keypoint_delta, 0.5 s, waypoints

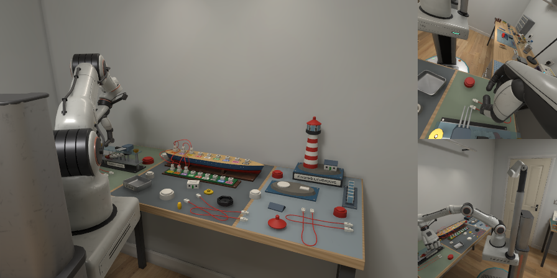R -482 407 1233, 18 98 -8, -63 5 -77, 4, tips 24 48 154, 26 85 157, 9 62 105, -14 57 94, -30 55 85. Base. Camera 534, -1 29 96, 100 2 0

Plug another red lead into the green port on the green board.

R483631509506497478512495484t501500500i500500500m500500500r500501500l500501500 B500500500
